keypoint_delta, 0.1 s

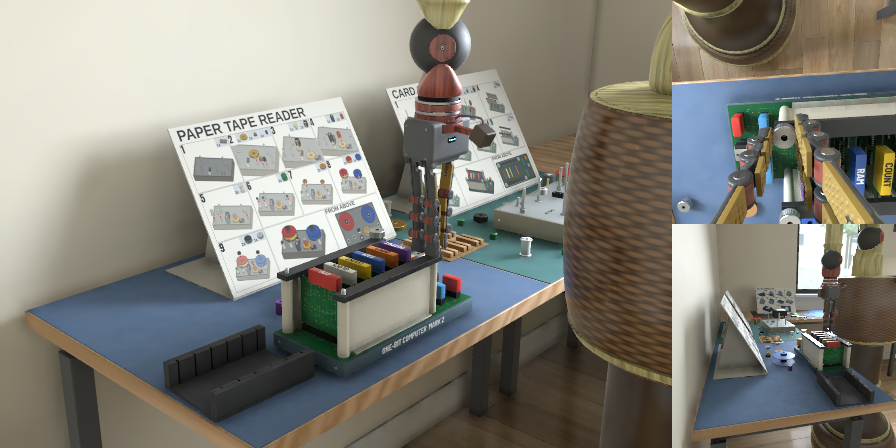R 140 394 1109, 0 100 1, -70 1 -71, 22. Base. Camera 538, 0 32 95, 100 1 0

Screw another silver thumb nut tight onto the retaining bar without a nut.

R501499500488501476510501523 B500500500
